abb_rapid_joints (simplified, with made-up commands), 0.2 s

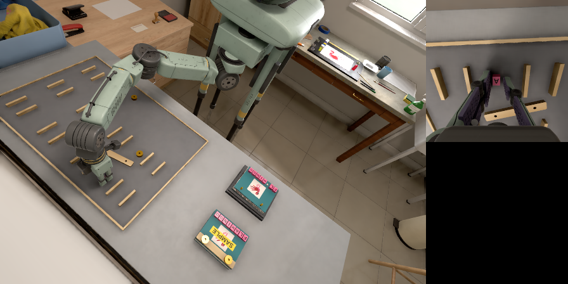R joints 39 102 -94 67 102 -91 30, 857 -61 808, 0 0 -100, -5 -100 0, 26. Torso joints 548. Base. Camera 990 278 1554, -58 -14 -80, -56 79 26
MoveAbsJ [39.4,102.1,-93.9,67.3,102.5,-90.9,30.4], v10, fine, tool0;
g_MoveTo 25.8;
Set_torso [548.0];
Set_base [0.0,0.0,0.0];

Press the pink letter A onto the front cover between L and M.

MoveAbsJ [39.3,102.1,-93.9,67.2,102.5,-91.0,30.6], v10, fine, tool0;
g_MoveTo 26.3;
Set_base [0.1,0.1,0.0];
